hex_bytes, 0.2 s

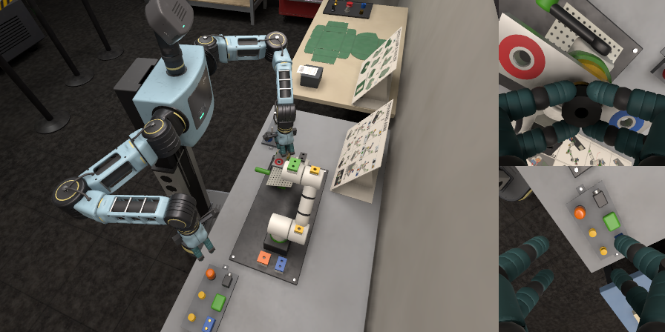R -203 821 324, 0 100 0, 61 0 -79, 58, tips 18 -37 131, 19 37 131, -19 37 131, -19 -37 131. L 93 941 786, 0 100 0, -24 0 97, 7, tips 19 11 108, 19 -12 108, -19 -9 108, -19 8 109. Base. Camera 1896, -5 80 60, 100 6 0

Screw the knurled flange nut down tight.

8008008008008008007AF8008008008008008008008008008008008008097FD7F67FB8007D7FFF8008008008007F18078007F080A800819816800800800
